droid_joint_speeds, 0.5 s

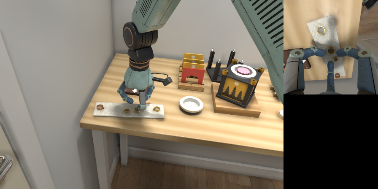R joints 0 36 102 0 33 -101, 488 3 36, 1 0 -100, -21 98 0, 33, tips 0 -25 133, 21 12 133, -21 12 133. Torso joints 268. Base. Camera -27 324 546, 66 -43 -61, -52 -85 3

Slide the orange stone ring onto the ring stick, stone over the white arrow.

[0.00, 0.11, -0.02, 0.00, -0.09, 0.00, 0.77, 0.000, 0.000, 0.000, 0.000, 0.000, 0.000, 0.000, 0.000, 0.000, 0.000, 0.000, 0.000, 0.000]
